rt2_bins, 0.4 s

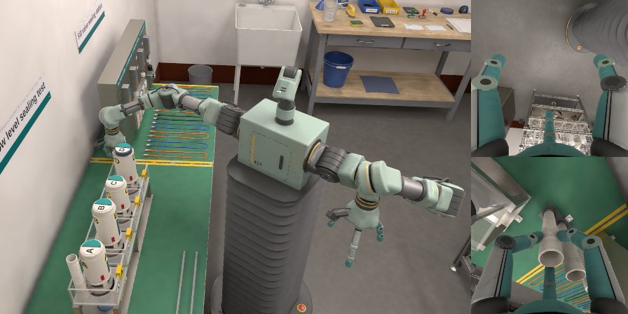R 179 -763 165, 0 -1 -100, -65 -76 1, 25, tips 0 -19 145, 18 11 145, -18 11 145. L 303 399 527, 0 0 -100, -26 -97 0, 142, tips 0 82 147, 71 -41 147, -71 -41 147. Base. Camera 1158 539 1447, -65 -42 -63, -57 82 5

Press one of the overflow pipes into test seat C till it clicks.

0 135 130 175 128 128 133 182 128 128 128 128 128 128 128 128 128 128 128 128 128 128 128 0 128 128 128 128 128 128 128 128 128 128 128 128
